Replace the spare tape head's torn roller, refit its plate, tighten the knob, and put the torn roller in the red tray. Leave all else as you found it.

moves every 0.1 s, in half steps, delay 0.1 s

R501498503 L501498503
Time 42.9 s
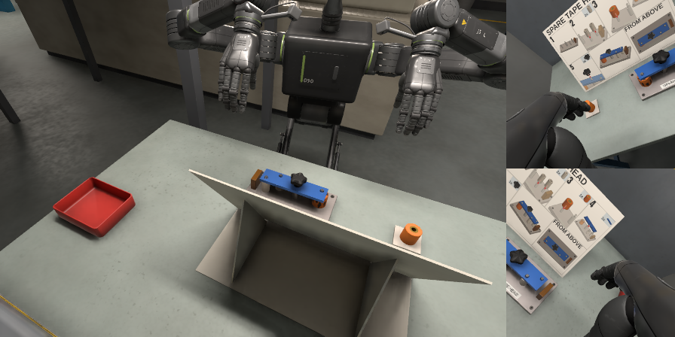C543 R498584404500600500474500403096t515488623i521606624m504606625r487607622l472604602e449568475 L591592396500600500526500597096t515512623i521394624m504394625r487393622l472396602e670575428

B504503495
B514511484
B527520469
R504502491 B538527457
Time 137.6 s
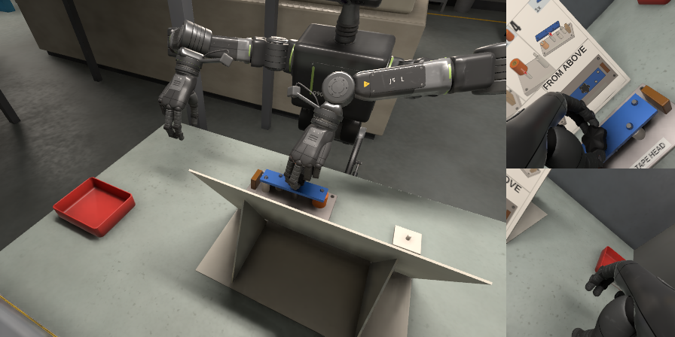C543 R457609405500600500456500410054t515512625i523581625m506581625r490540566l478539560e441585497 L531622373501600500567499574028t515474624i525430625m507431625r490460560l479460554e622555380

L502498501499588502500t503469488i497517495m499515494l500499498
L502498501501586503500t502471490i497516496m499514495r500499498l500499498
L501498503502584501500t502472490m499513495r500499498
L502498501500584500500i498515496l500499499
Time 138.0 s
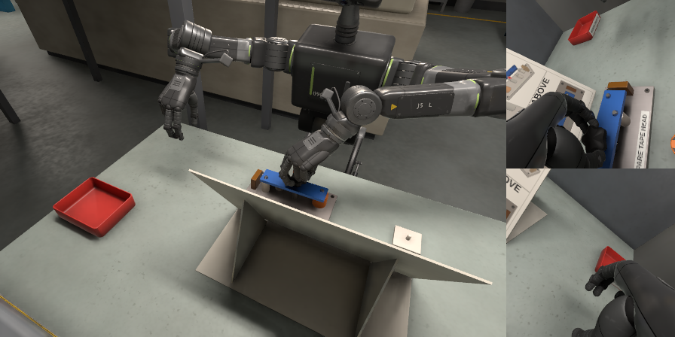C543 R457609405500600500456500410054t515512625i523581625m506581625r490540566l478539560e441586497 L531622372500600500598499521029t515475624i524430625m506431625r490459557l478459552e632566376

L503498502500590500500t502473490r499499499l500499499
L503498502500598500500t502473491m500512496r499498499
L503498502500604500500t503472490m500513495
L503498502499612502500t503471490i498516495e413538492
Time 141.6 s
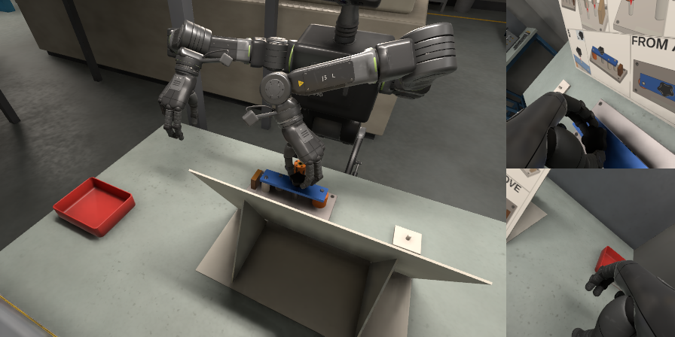C543 R457609405500600500456500410054t515512625i523581625m506581625r490540566l478539560e441585497 L530622373500600500431500572028t515474624i524430625m506432624r490460563l479461557e589553390

L504496498500556500500t505461483r500500497l500500498
L504498498500596500500r500500497l500500498e566482483
L503498499500616500500t504463484i498520494m499516494r500500497l500500498
L503498499500618500500t504465486i499518495m499515495l500499498e599498471
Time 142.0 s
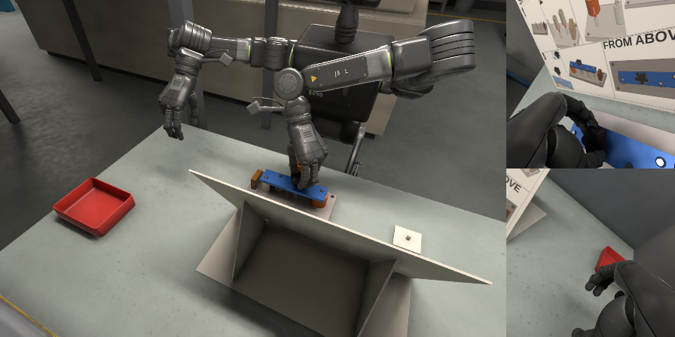C543 R457609405500600500456500410054t515512625i523581625m506581625r490540566l478539560e441585497 L530622373500600500468500595028t515475624i523431625m506432624r490460560l479461554e596551388

L503498499500620500500t503467487i499517495m500514495r500499498
L503498499499618502500t503469488m500513495l500499499e609528468
L502498501501614503500t502470489i498516495m500512495l500499499
L502498501502610501500t502471490i498515496r499499499e588548473
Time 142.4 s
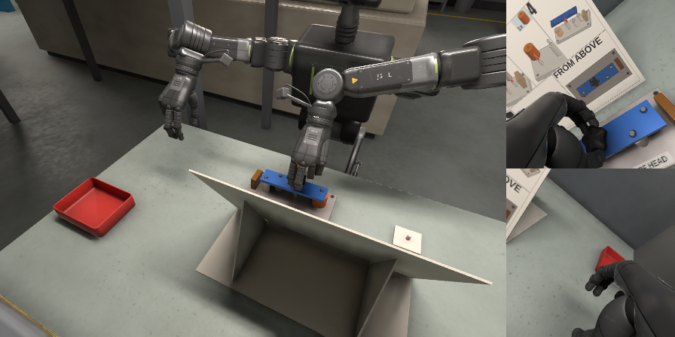C543 R457609405500600500456500410054t515512625i523581625m506581625r490540566l478539560e441586497 L531622373501600500549500587028t515475624i524430625m506432625r490459557l479459552e616553382

L502498501502600501500t502472490m500512496l500499499
L501498503501590503500r500499499
L502498504501588503500r500499499
L501498503499586502500
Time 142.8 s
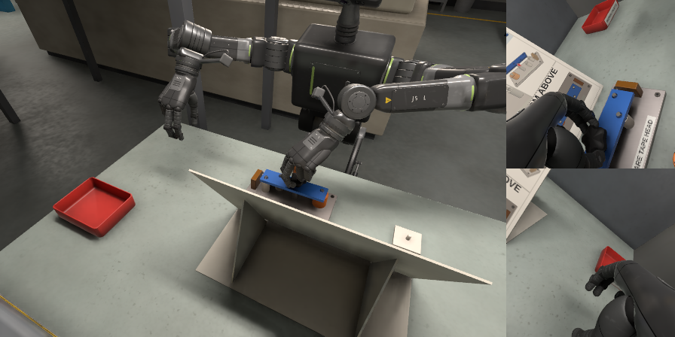C543 R457609405500600500456500410054t515512625i523581625m506581625r490540566l478539560e441585497 L531622372501600500596499529029t514474624i524430625m506431625r490458556l478458551e632566376

L502498501500584500500
L503498502500588500500
L502498504500594500500
L502498504500604500500
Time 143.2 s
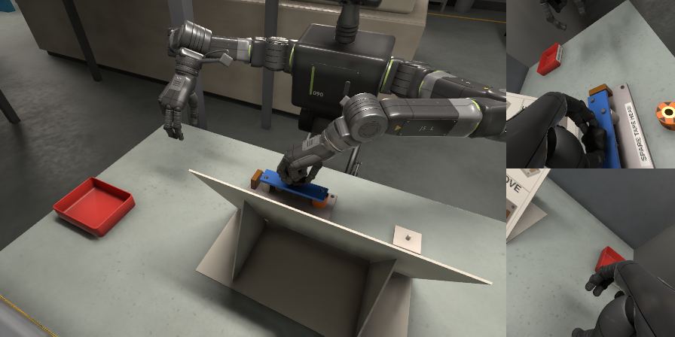C543 R457609405500600500456500410054t515512625i523581625m506581625r490540566l478539560e441585498 L531622372501600500597499476029t514474624i524430625m506431625r490458556l478458551e631576373

L502498504500610500500e417538492
L502498504500616500500
L502498504500618500500t505472490m500513495r500499500e382512510
L502498504500608500500t503480494i498511497m500509497
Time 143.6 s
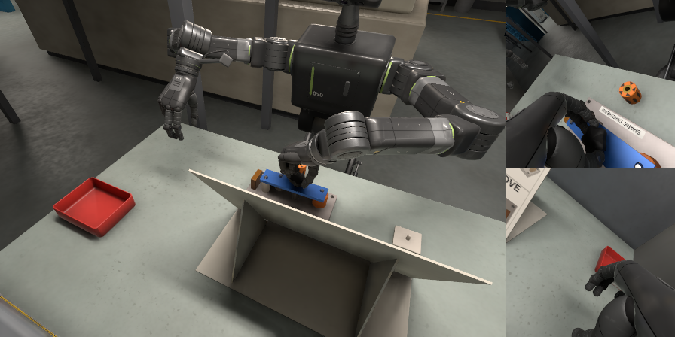C543 R457609405500600500456500410054t515512625i523581625m506581625r490540566l478539560e441585498 L530623372500600500552500415029t514475624i524431625m506431625r490458556l478458551e616585371

L504498505500570500500t501494499i499503499m500503499r500500499
L505498503498518499500t499500500i500499500m500499500r500501500
L506498502497454498500t499500499i501498500m500498500e541494491
L504498500498408496500t500500499i501497500m500497500
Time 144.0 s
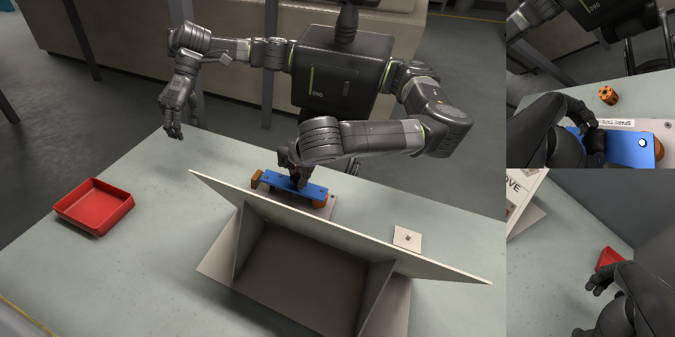C543 R457609405500600500456500410054t515512625i523581625m506581625r490540566l478539560e441585497 L530623373500600500526500403033t513478624i524430625m506431625r490458556l478458551e605586373

L506498499498384499500t501500499i500497500m500497500e610486487
L504500500500380500500t502505500i500494500m500493500r500500502l500501501
L503498499499386502500i499495500m500493500r500501504l500501503e597464505
L502498501499392502500t501504501i499498500m500496500r500503504l501502504e574442514
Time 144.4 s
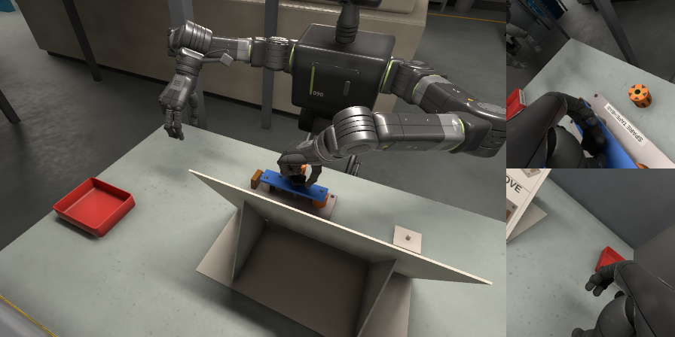C543 R458609405500600500456500410054t515512625i523581625m506581625r490540566l478539560e441585497 L531623373501600500582499443041t514481624i525425625m506425625r490458557l478459551e621583371

L502496501499400502500m500500501r500501506l500500504
L502496501498408503500m500501500l500501502e532426525
L502498501499414502500t500499500r500499503l500500502
L502496501499416502500r500500502
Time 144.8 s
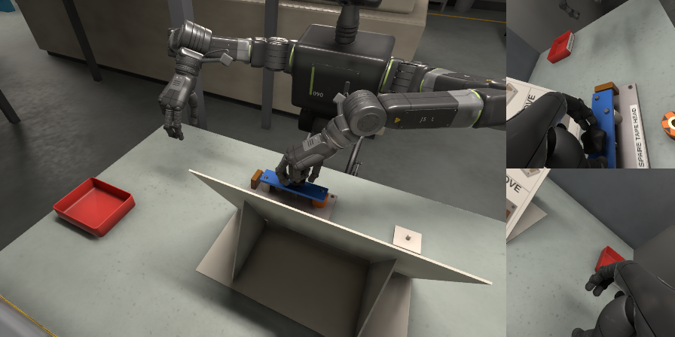C543 R457609405500600500456500410054t515512625i523581625m506581625r490540566l478539560e441586497 L531623372501600500600499508045t515484624i524424625m506423625r490460564l478460556e632571374

L502496501499416502500r500500502l501500502
L502498501500412500500e463460514
L502498501500402500500l500500502e444478507
L502498501500392500500
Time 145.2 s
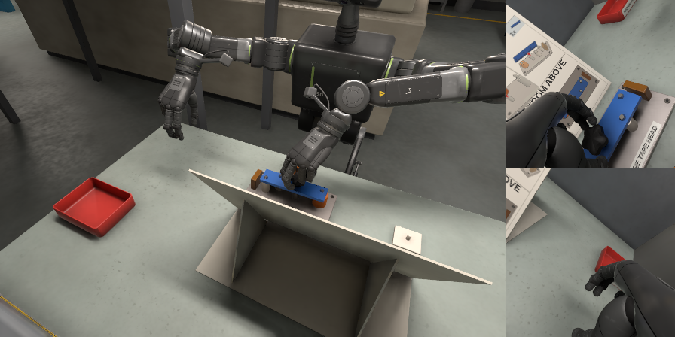C543 R457609405500600500456500410054t515512625i523581625m506581625r490540566l478539560e441585497 L531623372501600501577499564044t515483624i524424625m506423625r490460566l479460558e629559379

L501498503498384499500
L501496503498382499500e391468530
L501498503498382499500l501501501
L503498502500380500500e390492534
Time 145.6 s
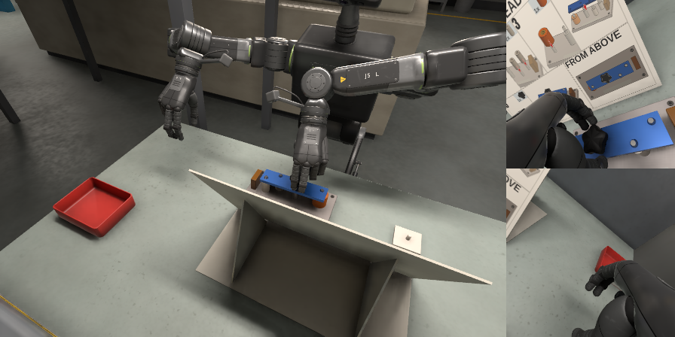C543 R457609405500600500456500410054t515512625i523581625m506581625r490540566l478539560e441586497 L530623372500600500507500600044t515483624i524424625m506423625r490460566l478460559e611554382

L503498502501382498500e399500535
L503498502501380498500e405510534
L502498504501382498500
L502498504500394500500t500497500i500503500m500503500e441560496
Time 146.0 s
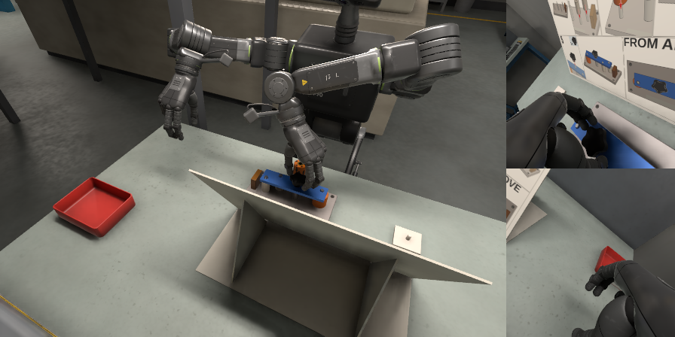C543 R457609405500600500456500410054t515512625i523581625m506581625r490540566l478539560e441586497 L530622372500600500430500572044t515483624i524424625m506423625r490460566l479461560e591553389

L503500502500432500500t500491500i500508500m500509500e468558484
L504502500501484498500t500495500i500504500m500505500
L504498500500544500500t500496500i500504500m500505500
L503498502502590501500t500501500i500504500m501500500e544474490
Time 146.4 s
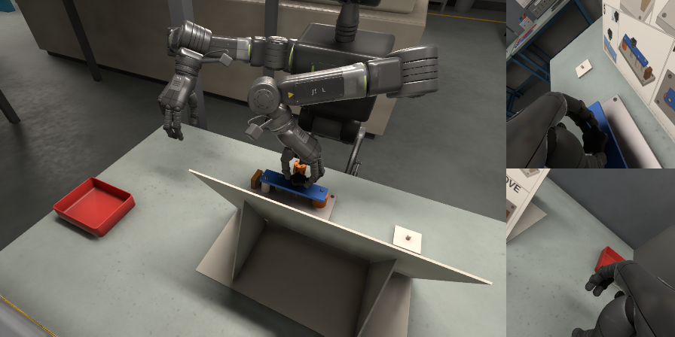C543 R457609405500600500456500410054t515512625i523581625m506581625r490540566l478539560e441585497 L530623372500600500410500543034t515478625i524430625m506429625r490460566l479461560e584561388

L503496502502614501500
L504498500500618500500t500491498m500504499l500500499e577476480
L502496501499620502500t502475493i499511497m499512496r500500498l500500498
L502498504500616500500t503461485i498518494m499518493r500500497l500500497e595498473
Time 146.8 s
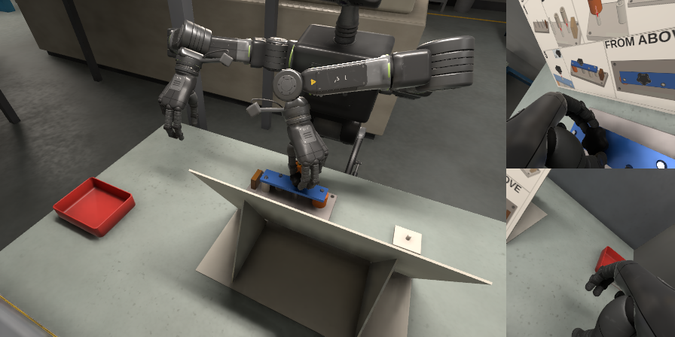C543 R457608405500600500456500410054t515512625i523581625m506581625r490540566l478539560e441586497 L531623372500600500466500594032t516478624i524431626m506431625r490460566l479461559e596556385

L503498502502616501500t503460483i497520493m499519492l501500497
L502498501502616501500t502460483i497521493m499521491r500500497e605524473
L503498502501614503500r500500497l501499497
L503498502501612503500
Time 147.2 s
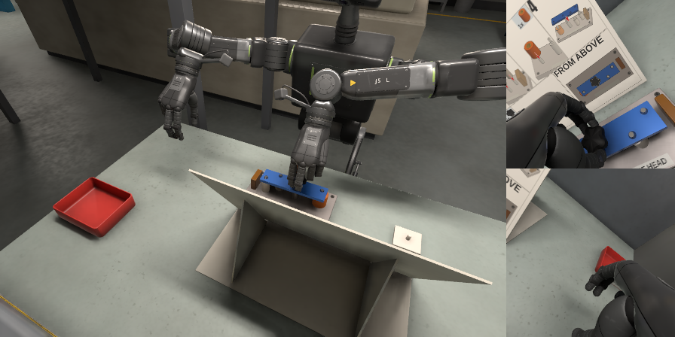C543 R457608405500600500456500410054t515512625i523581625m506581625r490540566l478539560e441585497 L530623373501600500555500583028t517475624i524431625m505431625r490460561l479461555e621560378

L503498502502604501500r500500497l500500498e570548483
L503498502502594501500l500500498
L503498502502590501500r500499497
L502498501502586501500e515568481
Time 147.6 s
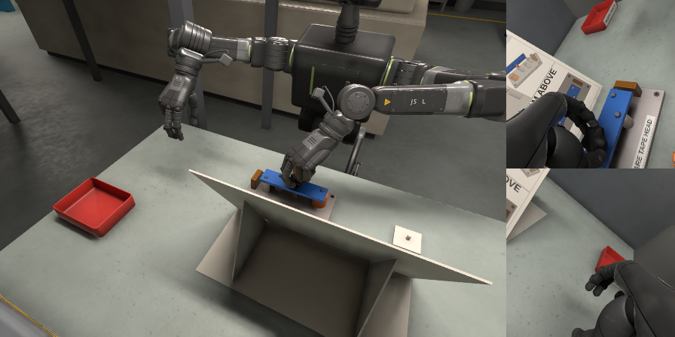C543 R457609405500600500456500410054t515512625i523581625m506581625r490540566l478539560e441585498 L530623373501600499593500536028t516475624i524431625m505431625r491460559l479460553e631567375

L502498501502586501500r499499498l500499499e492594476
L502498501502594501500e468612475
L503498502503604499500e443596482
L503498502502602501500t502461483r500498499l500499499
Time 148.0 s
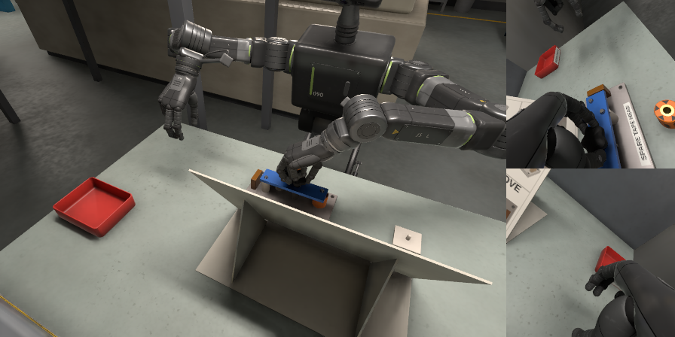C543 R457609405500600500456500410054t515512625i523581625m506581625r490540566l478539560e441586497 L530623372500600500596500472028t516475624i524432625m505431625r490459557l479459552e630584371

L503498502500594500500
L503498502500578500500
L503498502500560500500
L503498502500538500500
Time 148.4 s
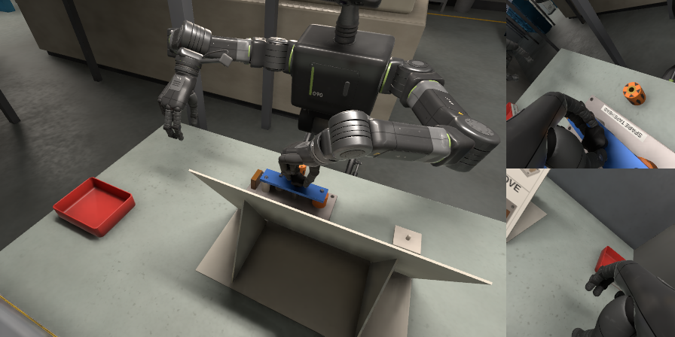C543 R457609405500600500456500410054t515512625i523581625m506581625r490540566l478539560e441586497 L530623372500600500563500422028t518475624i523432625m505432625r490457556l478459551e616593370

L505496503500518500500t498461483m501519492
hold
Lt495461483
Lt497462484i498520493m500518492
